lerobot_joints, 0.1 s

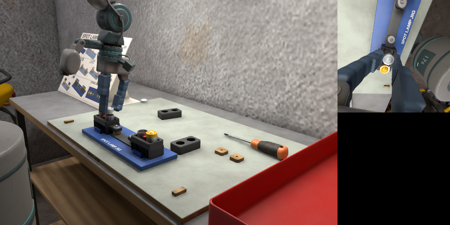R joints 9 18 128 -2 44 -94, 388 -62 101, -17 1 -99, -98 7 17, 25. Torso joints 133. Base. Camera -69 -811 362, 65 69 -30, 73 -68 0
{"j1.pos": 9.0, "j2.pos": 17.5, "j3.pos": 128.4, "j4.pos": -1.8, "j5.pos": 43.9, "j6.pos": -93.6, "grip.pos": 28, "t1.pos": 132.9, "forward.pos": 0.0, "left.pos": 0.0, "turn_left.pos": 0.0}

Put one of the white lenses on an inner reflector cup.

{"j1.pos": 9.0, "j2.pos": 17.7, "j3.pos": 128.5, "j4.pos": -1.8, "j5.pos": 43.5, "j6.pos": -93.6, "grip.pos": 23, "t1.pos": 132.9, "forward.pos": 0.0, "left.pos": -0.1, "turn_left.pos": 0.0}
